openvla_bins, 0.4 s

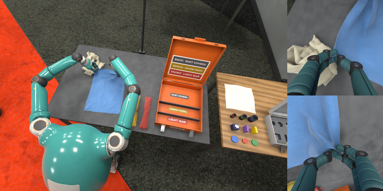R -191 -185 1276, 11 33 94, 36 -89 28, 0, tips 0 -3 141, 12 9 144, -12 4 144. L -407 -230 1281, 30 19 93, 27 92 -28, 0, tips 0 1 145, 12 -2 146, -12 -6 147. Base. Camera 1124, 5 -46 -89

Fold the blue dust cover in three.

128 129 127 129 129 129 0 128 128 128 128 127 128 128 128 128 128 129 127 128 128 128 1 128 128 128 128 128 128 128 128 128 128 128 128
